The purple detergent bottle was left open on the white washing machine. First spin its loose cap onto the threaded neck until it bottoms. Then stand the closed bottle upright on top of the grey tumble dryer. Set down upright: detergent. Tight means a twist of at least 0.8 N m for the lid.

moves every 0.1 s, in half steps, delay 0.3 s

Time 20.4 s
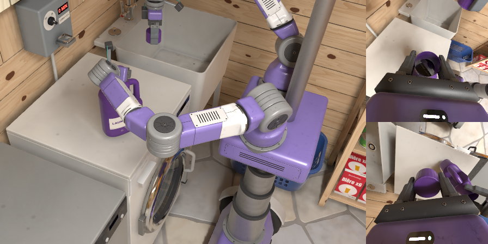C543 R488716589500600500523500403057e562642589 L462734555517558580598500480055e501706452

R503500500500398500500 L502504497
R503500500502396501500 L502498497500500500500
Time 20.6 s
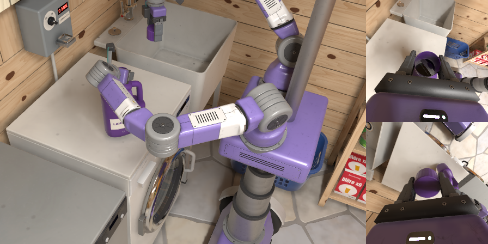C543 R488715589500600500557500418057e562643591 L463737555522557579596500474055e501708453

R501500498502396501500
R501500498500398500500
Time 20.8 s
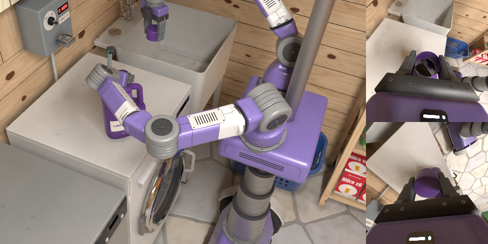C543 R488715589500600500578499437057e562644592 L463738555521557579597500474055e501709453

R500500500500398500500
R500500500500398500500
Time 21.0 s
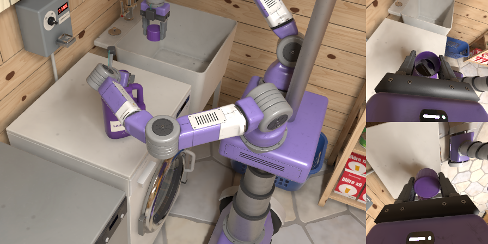C543 R488715589500600500598500481057e562645595 L463738555521557579596501474055e501709453

R500500500500396500500
R500500500500416500500 L501504498498500499517
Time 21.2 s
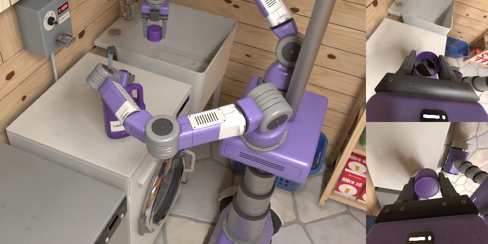C543 R488715589500600500598500519057e562646596 L463738555521557579596501474055e501709453

R501498498500458500500
R501498498500488500500
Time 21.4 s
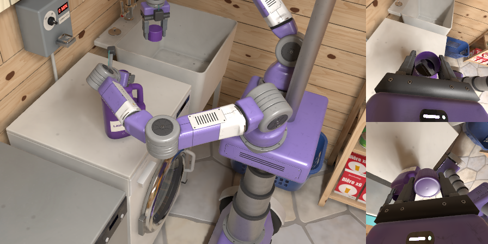C543 R488715589500600500584500554057e562647598 L463738555521557579596501474055e501709453

L500504497501500498500
hold
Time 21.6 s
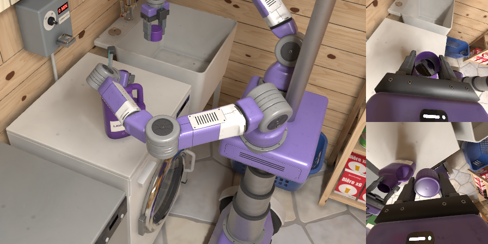C543 R488715589500600500569500573057e562648599 L463738555521558579596501474055e501709453

hold
L495490486500496500500
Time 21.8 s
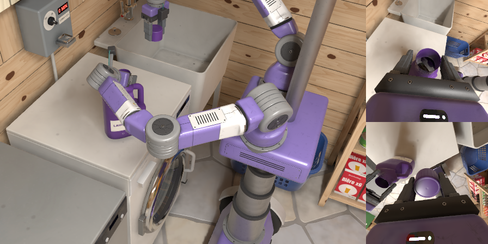C543 R488715589500600500565500576057e562648599 L463738555521558579597500474072e501709453

R500500500 L485470459503486500500
L486462445507478500465
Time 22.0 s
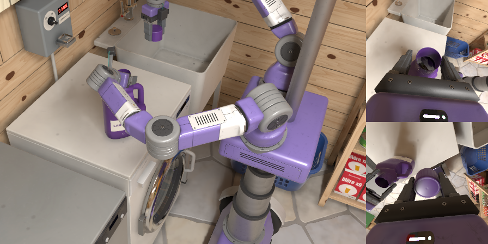C543 R488715589500600500565500576057e562648599 L463739555521557579596500474072e501709453

L501474448509472502500
L520498465509468502500
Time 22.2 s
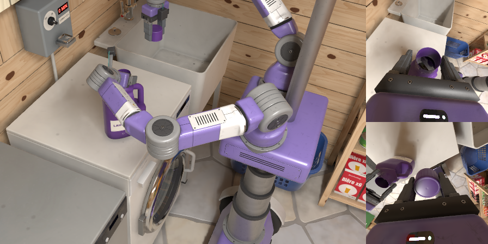C543 R488715589500600500565500576057e562648599 L462737553519557580597500476072e503708449

L544524488509466502500
L558542503510466500500
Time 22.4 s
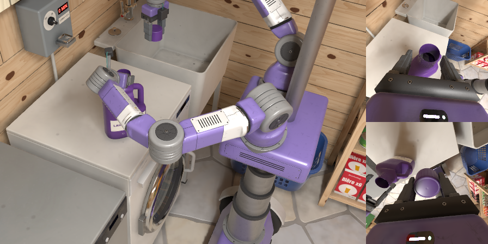C543 R488715589500600500565500576057e562648599 L461733547511555583599501486072e507707441

L558544508510468500500
R500500497 L559544514509472502500
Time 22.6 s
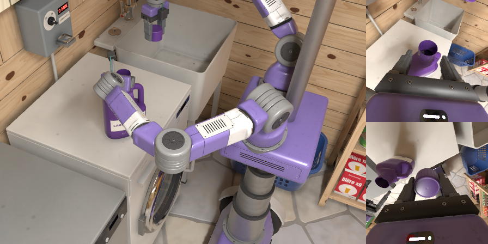C543 R488715589500600500565500576057e562648599 L464734544500552585600502498063e512706433

R495500486 L548538515507480500500
R489500475 L534522508508486499500e484344575
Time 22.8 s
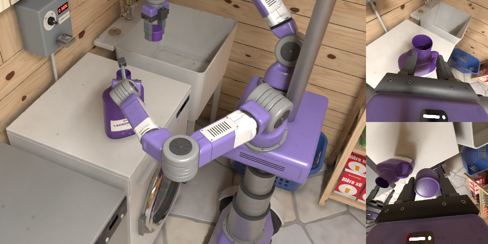C543 R488715589500600500565500576057e562648599 L471739544489549587599502511037e515701429

R485500469 L518512499506486499500e490384577
R485500467 L514514495504484501500e491436560
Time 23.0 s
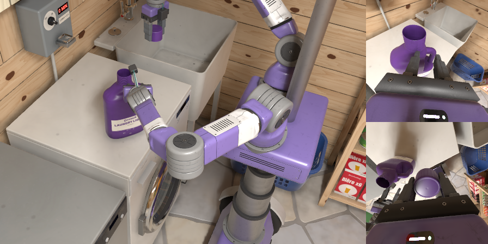C543 R488715589500600500565500576057e562648598 L477744546481547586598502521037e514685433

R484500464 L516520499504484501500
R478500449 L511542508507478500500
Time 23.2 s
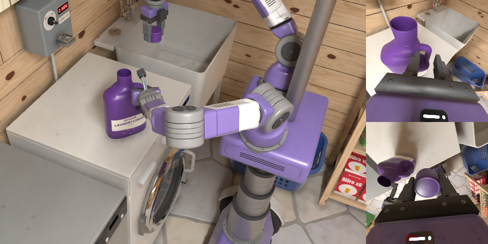C543 R487715586500600500565500576057e560648597 L480746546477544587597501525037e513672441

R470500429 L502564514507472500500
R464502417 L498550509504478501500
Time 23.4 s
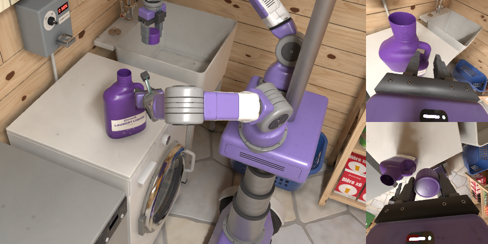C543 R485715582500600500565500576057e558649595 L482747546471542586595501531037e512668446

R464502414 L499520502
R467500414 L501502498
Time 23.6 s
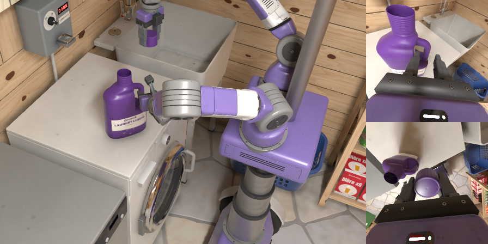C543 R483715576500600500565500576057e554650591 L483753547464540584592500540037e507673451

R466498415
R464500417
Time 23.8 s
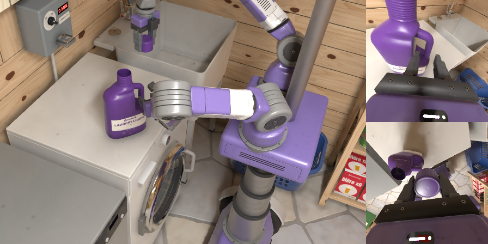C543 R480715569500600500565500576057e552652588 L482757548459539582589500545037e505675453

R466502421
R479502447
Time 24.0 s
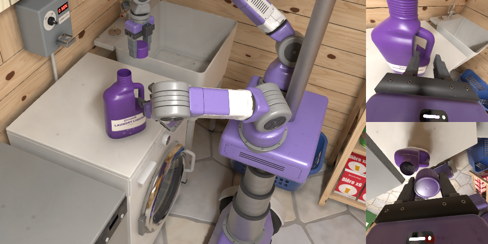C543 R475715557500600500565500576057e545656578 L483757548458539582589500546037e505676453

hold
R500498500
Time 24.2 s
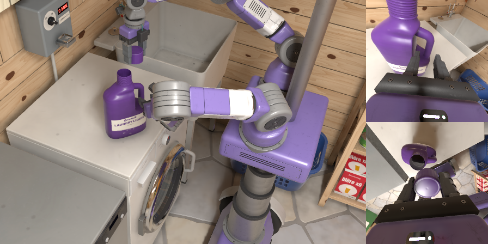C543 R471715548500600500565500576057e541660570 L483757548458539582589500546037e505676453

hold
hold
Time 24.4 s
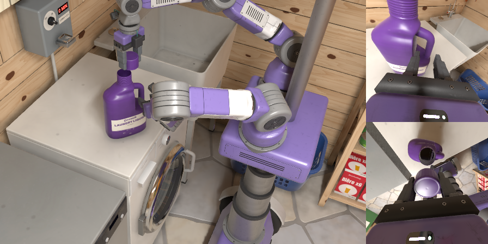C543 R469715543500600500565499576057e540661568 L483757548458539582589500546037e505676453

hold
hold
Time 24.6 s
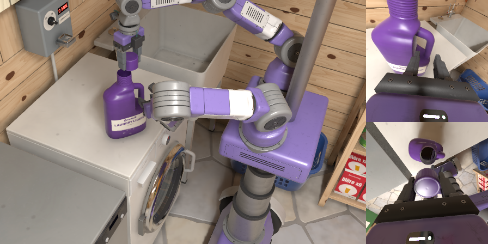C543 R470715544500600500565500576057e540661568 L483757548458539582589500546037e505676453

hold
hold
